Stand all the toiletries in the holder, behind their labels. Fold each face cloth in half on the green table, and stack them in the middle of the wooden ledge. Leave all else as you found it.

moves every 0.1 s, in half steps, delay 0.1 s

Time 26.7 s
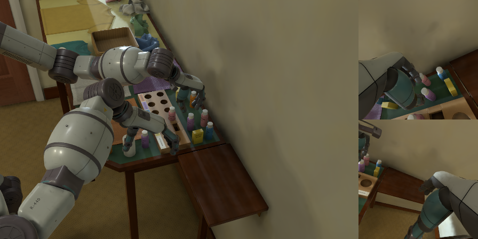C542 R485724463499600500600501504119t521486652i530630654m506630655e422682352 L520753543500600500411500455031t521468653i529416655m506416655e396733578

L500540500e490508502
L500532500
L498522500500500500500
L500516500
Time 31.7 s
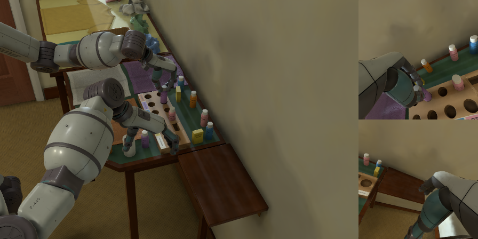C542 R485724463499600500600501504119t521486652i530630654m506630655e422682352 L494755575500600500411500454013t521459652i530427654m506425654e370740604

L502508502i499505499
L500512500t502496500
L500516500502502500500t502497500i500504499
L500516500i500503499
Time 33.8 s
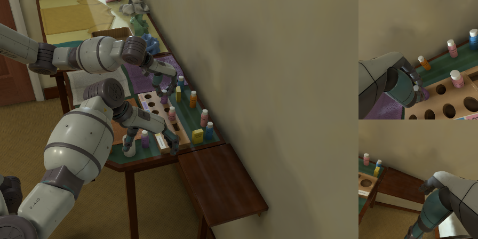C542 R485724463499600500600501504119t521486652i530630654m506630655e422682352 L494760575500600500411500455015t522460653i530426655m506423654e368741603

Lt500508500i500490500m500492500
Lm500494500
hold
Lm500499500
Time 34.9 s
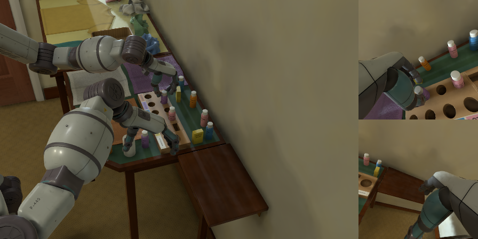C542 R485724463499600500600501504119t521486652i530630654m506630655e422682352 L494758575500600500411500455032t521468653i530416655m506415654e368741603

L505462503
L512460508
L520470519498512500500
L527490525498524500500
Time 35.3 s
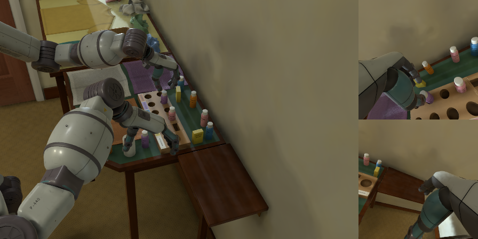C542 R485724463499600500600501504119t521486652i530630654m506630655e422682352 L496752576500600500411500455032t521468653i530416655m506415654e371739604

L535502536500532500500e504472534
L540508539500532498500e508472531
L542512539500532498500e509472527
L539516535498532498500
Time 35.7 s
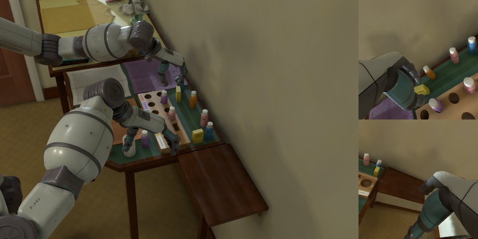C542 R485724463499600500600501504119t521486652i530630654m506630655e422682352 L503752583500600500403500475032t521468653i530416655m506415654e373734609

L532526529500526498500
L523538522500516498500
L510550510
L503550506
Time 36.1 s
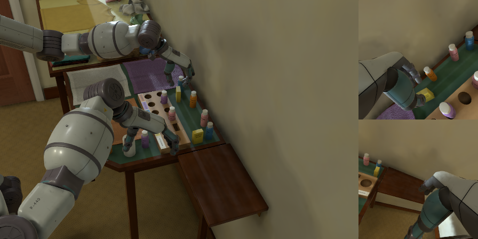C542 R485724463499600500600501504119t521486652i530630654m506630655e422682352 L509759588500600500400500491032t521468653i530416655m506415654e374731611

L500544500
L500534500500500500500
L500524500
L500518500
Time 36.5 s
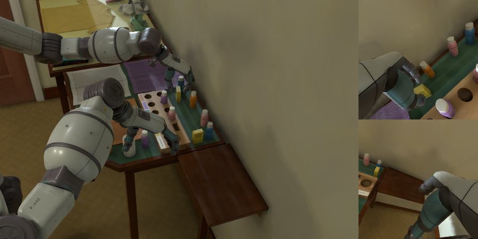C542 R485724463499600500600501504119t521486652i530630654m506630655e422682352 L509767588500600500400500491032t521468653i530416655m506415654e373733609

hold
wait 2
Lt500498500i500502500m500502500
Lt500495500i500505500m500505500
Lt500491500m500509500
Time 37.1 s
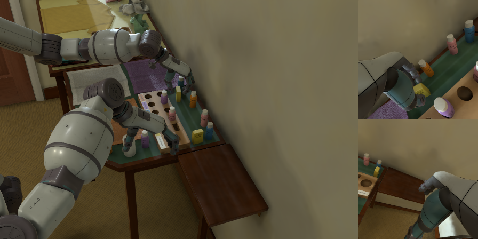C542 R485724463499600500600501504119t521486652i530630654m506630655e422682352 L509768588500600500400500491031t521468653i530417655m506416654e372734609

Lt500496500i500505500m500505500
Lt500496500i500505500m500505500
Lt500497500i500505500m500503500
Lt500497499i500501499m500502499
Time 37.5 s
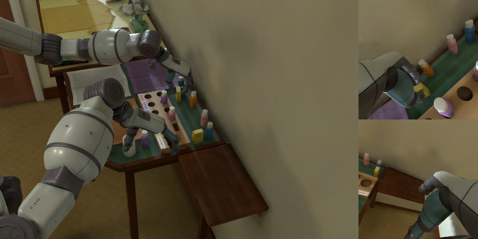C542 R485724463499600500600501504119t521486652i530630654m506630655e422682352 L509768588500600500400500491018t522461653i530423655m506423655e372734609

Lt500493498i499503499m500503499
Lt501489497i499506498m500504498
hold
Li500507498
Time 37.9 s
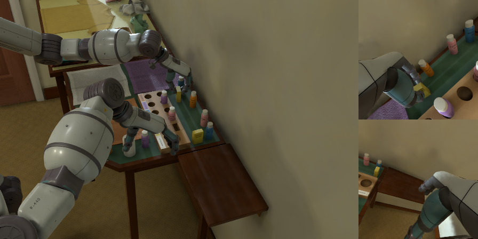C542 R485724463499600500600501504119t521486652i530630654m506630655e422682352 L509768588500600500400500491014t522459653i530424654m506425654e372734609

Lm501504499
hold
hold
L500496500
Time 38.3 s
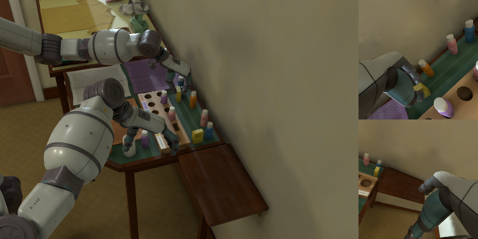C542 R485724463499600500600501504119t521486652i530630654m506630655e422682352 L509768588500600500400500491013t522459653i530425654m506425654e372734609

L500492500
L500482500
L500476500
L500466500
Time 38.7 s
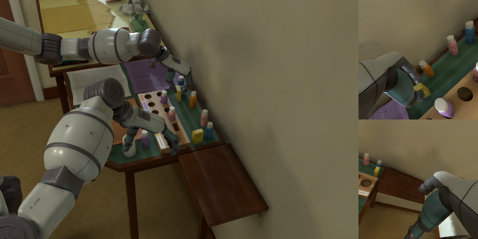C542 R485724463499600500600501504119t521486652i530630654m506630655e422682352 L509766588500600500400500491014t522459653i530425654m506425654e373733609

L500460500
L500450498
L500446492
L505454475500496500500
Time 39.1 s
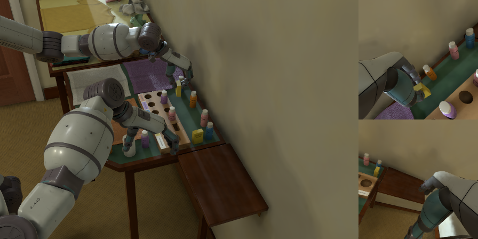C542 R485724463499600500600501504119t521486652i530630654m506630655e422682352 L509757588500600500400500491013t522459653i530425654m506425654e375730611

L510470455498492500500
L513488439500490502500
L516494434500488500500
L516500434500488500500e528506464
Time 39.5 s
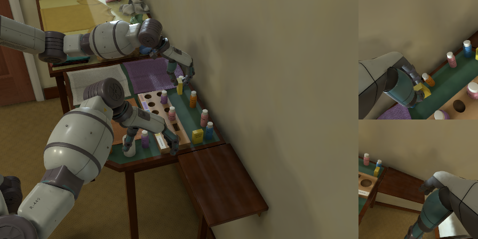C542 R485724463499600500600501504119t521486652i530630654m506630655e422682352 L511752579500600500401500485013t522459653i530425654m506425654e380731605

L514500436500488500500e528504464
L512498437502488500500e529504462
L512500433502488500500
L512502433500488500500
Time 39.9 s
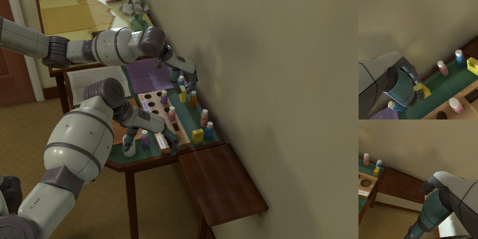C542 R485724463499600500600501504119t521486652i530630654m506630655e422682352 L514751566500600500403500477013t522459653i530425654m506425654e385732598

L512500433500488500500
L504500434500490500500
L495500434500492500500
L484502438
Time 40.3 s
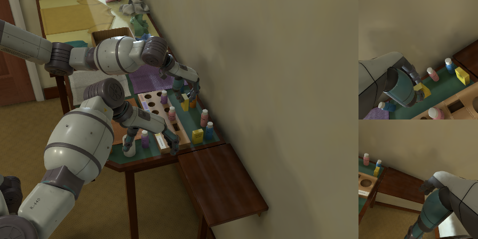C542 R485724463499600500600501504119t521486652i530630654m506630655e422682352 L515751554500600499405500470013t522459653i530425654m506425654e389734590

L476500439
L471502444e497512484
L470504449
L477516464
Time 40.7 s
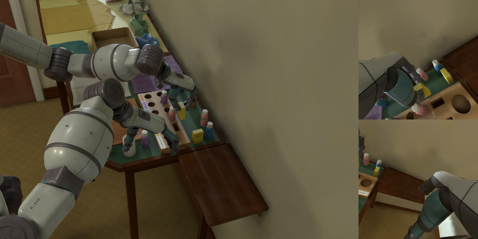C542 R485724463499600500600501504119t521486652i530630654m506630655e422682352 L510752541501600499405500468013t522459653i530425654m506425654e389737585

L486528478
L494532491
L498530498
L500520500
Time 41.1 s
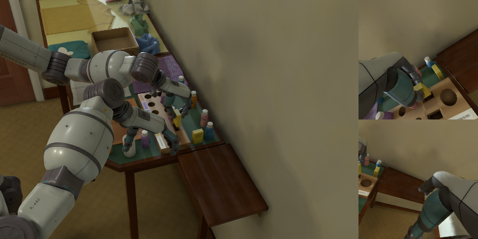C542 R485724463499600500600501504119t521486652i530630654m506630655e422682352 L507757537500600499405500468013t522459653i530425654m506425654e386740583

L500514500
L500506500
hold
hold
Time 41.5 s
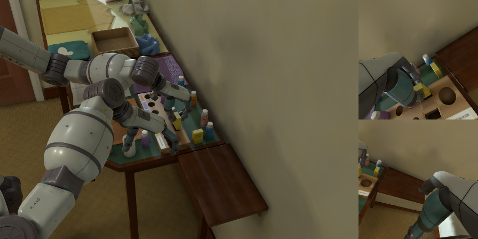C542 R485724463499600500600501504119t521486652i530630654m506630655e422682352 L508759537500600499405500468013t522459653i530425654m506425654e386740583

Lt499491497m500504498
hold
hold
L500502500502504500500
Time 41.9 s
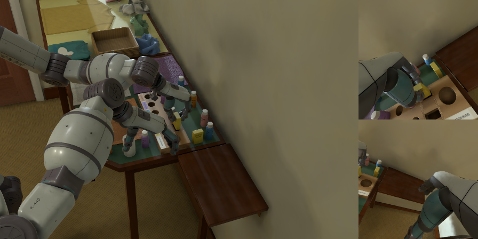C542 R485724463499600500600501504119t521486652i530630654m506630655e422682352 L507759537500600499405500468013t521459652i530425654m506425654e386740583

L500504498502506500500
L498508498500506500500
L498510500
L498514502
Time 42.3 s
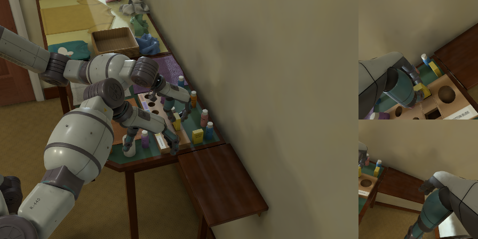C542 R485724463499600500600501504119t521486652i530630654m506630655e422682352 L507761537500600500404500471013t521459652i530425654m506425654e385741584

L500514500
L500516498
L502514500
L500512500
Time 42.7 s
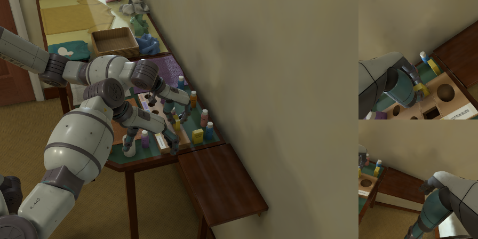C542 R485724463499600500600501504119t521486652i530630654m506630655e422682352 L507764537500600500404500471013t521459652i530425654m506425654e384741583

L500510500
L500508500
hold
hold
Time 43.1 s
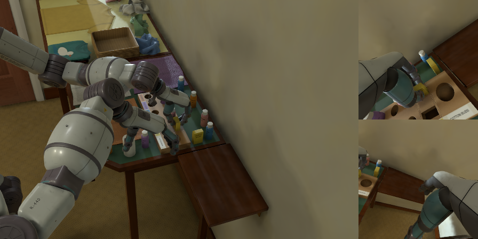C542 R485724463499600500600501504119t521486652i530630654m506630655e422682352 L507765537500600500404500471013t521459652i530425654m506425654e384742583

hold
Lt500495499i500503499m500502499
Lt500499500i500501500m500501500
Lt500501500i500499500m500499500
hold
Lt500501500i500499500m500499500
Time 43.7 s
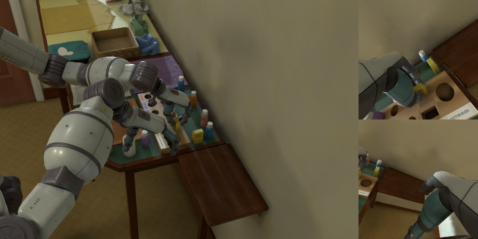C542 R485724463499600500600501504119t521486652i530630654m506630655e422682352 L507765537500600500404500471017t521461653i530424654m506424654e384742583

Li500498500m500498500
Lt500505500i500495500m500495500
Lt500508500i500493500m500492500
Li500494500
Lt500504500
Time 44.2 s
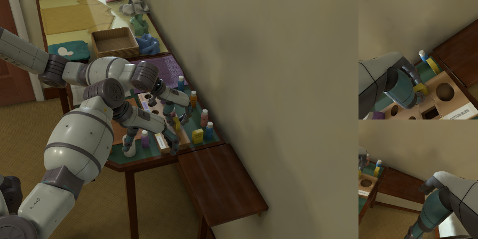C542 R485724463499600500600501504119t521486652i530630654m506630655e422682352 L507765537500600500404500471025t521465653i530419654m506419654e384742583

Li500498500
hold
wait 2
L500496500
L500490500
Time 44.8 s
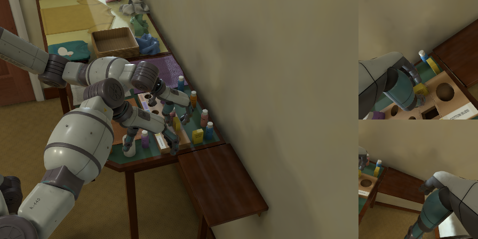C542 R485724463499600500600501504119t521486652i530630654m506630655e422682352 L507765537500600500404500471033t521469653i530415654m506415655e384742583

L500480500
L500472500e512486508
L502462500
L504454499502502500500
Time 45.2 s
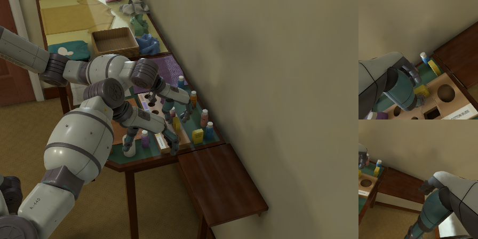C542 R485724463499600500600501504119t521486652i530630654m506630655e422682352 L507760537500600500404500471033t521469653i530415654m506415655e385740584

L509460496502510500500
L517470495502518500500
L524482495502526500500
L524490497502532498500
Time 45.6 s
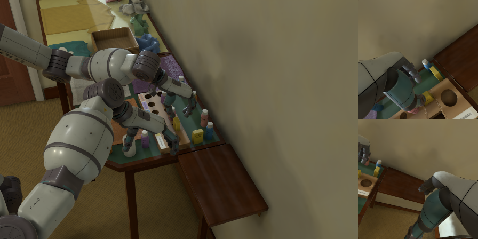C542 R485724463499600500600501504119t521486652i530630654m506630655e422682352 L510754536501600502402501482033t521469653i530415654m506415655e389736586

L524496497502536498500
L526496497502536498500
L528496495502536498500
L530498496501536496500
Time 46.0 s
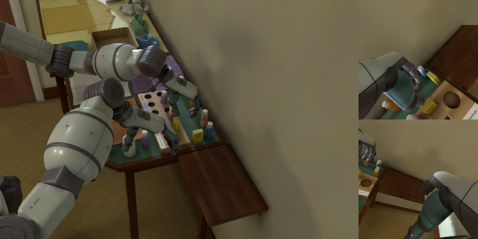C542 R485724463499600500600501504119t521486652i530630654m506630655e422682352 L516753535502600503400502507033t521469653i530415654m506415655e392732589

L530498496499538496500
L530498496499538496500
L530496496501536496500
L529498494502536498500
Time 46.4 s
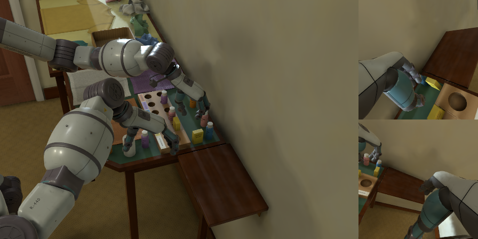C542 R485724463499600500600501504119t521486652i530630654m506630655e422682352 L522752534506600503405504532033t521469653i530415654m506415655e395727591

L529498494502536498500
L531496494502536498500
L530498496501536496500
L530496496501536496500
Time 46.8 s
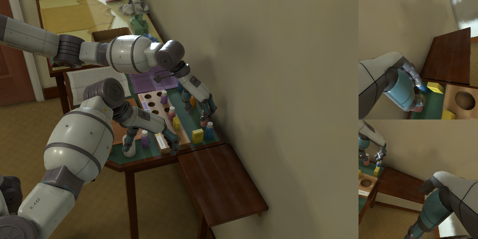C542 R485724463499600500600501504119t521486652i530630654m506630655e422682352 L527752533507600504415504553033t521469653i530415654m506415655e399723590

L528498497502536498500
L529496494502536498500
L528498495502536498500
L524500495502536498500
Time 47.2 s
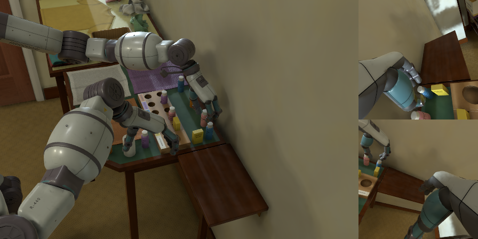C542 R485724463499600500600501504119t521486652i530630654m506630655e422682352 L533751532510599503431505572033t521469653i530415654m506415655e405716587

L522506496502532498500
L520516498502526498500
L516530499
L510542500502506500500
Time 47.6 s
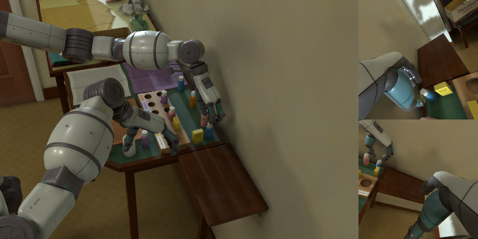C542 R485724463499600500600501504119t521486652i530630654m506630655e422682352 L537753531512599501448505585033t521469653i530415654m506415655e412711582

L504542499
L502534500
L500524500
L498516500
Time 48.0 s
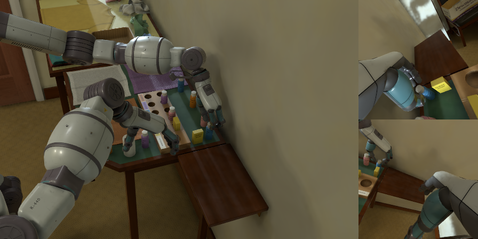C542 R485724463499600500600501504119t521486652i530630654m506630655e422682352 L538761531512599501449505586033t521469653i530415654m506415655e412711579

hold
L500504500
hold
L500500500
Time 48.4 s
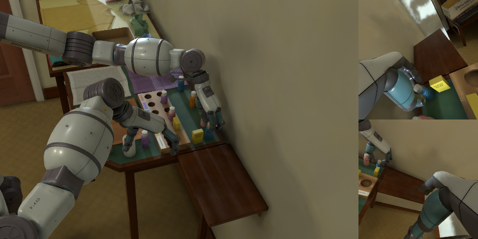C542 R485724463499600500600501504119t521486652i530630654m506630655e422682352 L538763531512599502449505586033t521469653i530415654m506415655e412712578

hold
L500498500t500497500i500503500m500504500
L499498496t500494500i500506500m500505500
Li500506500m500505500
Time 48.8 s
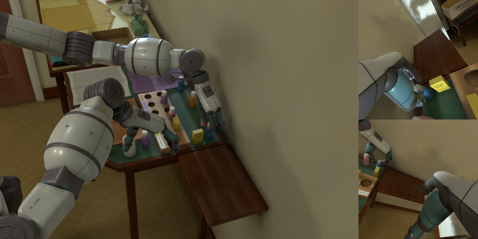C542 R485724463499600500600501504119t521486652i530630654m506630655e422682352 L538762531512599502449505586028t521467653i530418654m506418655e412712578

Lm500505500
Lt500497500i500504500m500505500
Li500504500
Lt500497500i500503500
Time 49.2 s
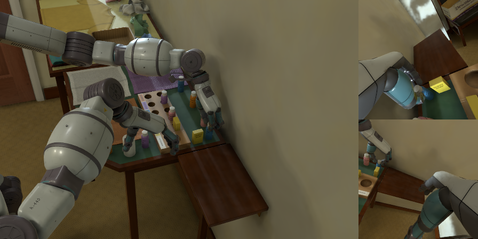C542 R485724463499600500600501504119t521486652i530630654m506630655e422682352 L538762531512599502449505586018t521462653i530423654m506424655e412712578

Lt500499500i500501500
Lt501495499i500503499m500502499
Lt500499500i500501500m499500500
Lt500498500i500502500m500501500
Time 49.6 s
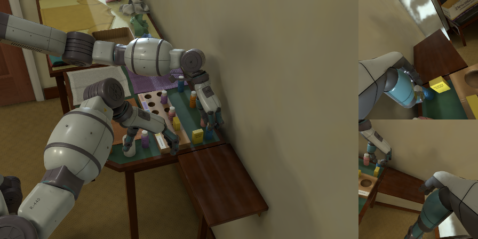C542 R485724463499600500600501504119t521486652i530630654m506630655e422682352 L538762531512599502449505586014t521460653i530425654m506425654e412712578

Lt500495499i500503499m500502499
Lt501492498i500505498m500503499
Lt501494498m500502499
Lm500503500
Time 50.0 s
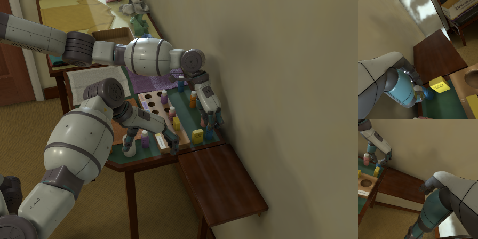C542 R485724463499600500600501504119t521486652i530630654m506630655e422682352 L538762531512599502449505586012t521459653i530426654m506426654e412712578

Lt500496499i500503500
L500496500t500495499
L500490500
L500482500t500496499m500502499e502490510
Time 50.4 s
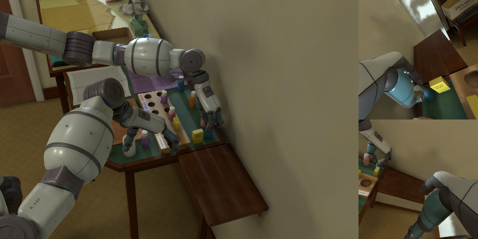C542 R485724463499600500600501504119t521486652i530630654m506630655e422682352 L538762531512599502449505586012t521459653i530426655m506426655e412712578

L500474500t500497499i500502499m500501499
L500466500t500498500i500501499
L500460500t500499500
L502450500i499500500
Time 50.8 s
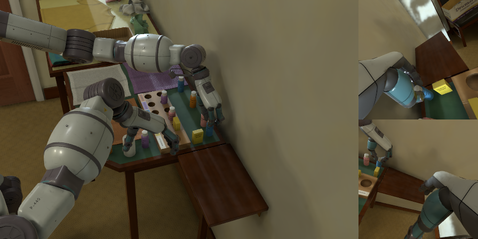C542 R485724463499600500600501504119t521486652i530630654m506630655e422682352 L538755531512599502449505586013t521460653i530426654m505426654e413710580

L500440500
L496432501t500499500m501500500
L491430504
L474438511
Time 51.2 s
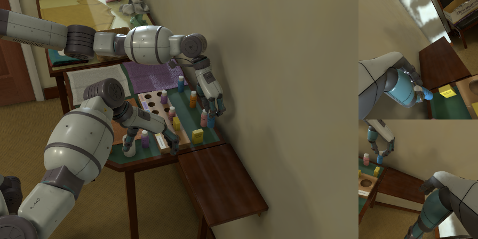C542 R485724463499600500600501504119t521486652i530630654m506630655e422682352 L538744531512599502449505586014t521460653i529426654m506426654e414707582

L455454523498500500500
L439476532t500499500
L433492535498500502500m499500500e453526562
L429500536
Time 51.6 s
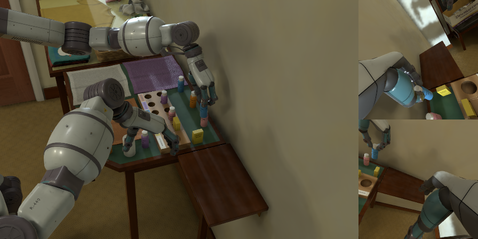C542 R485724463499600500600501504119t521486652i530630654m506630655e422682352 L528736535513599501449505586014t521461653i529426654m506426655e409708591

L431502535
L429502534
L429502536
L429502536
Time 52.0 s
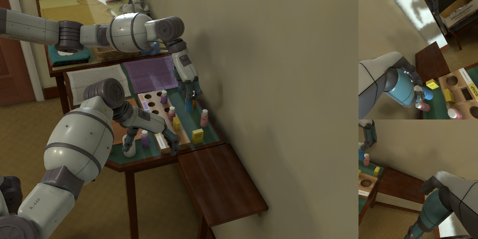C542 R485724463499600500600501504119t521486652i530630654m506630655e422682352 L513736543512599502449505586014t521461654i529426654m505426655e396715605

L431502535
L431502534
L431502535498500502500
L429500536
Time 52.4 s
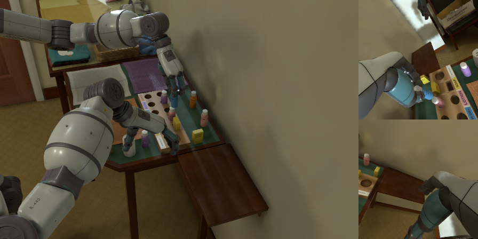C542 R485724463499600500600501504119t521486652i530630654m506630655e422682352 L499736550513599501448505586014t521461654i529426654m505426655e384719614

L429504536
L435514533
L444528529
L465544519
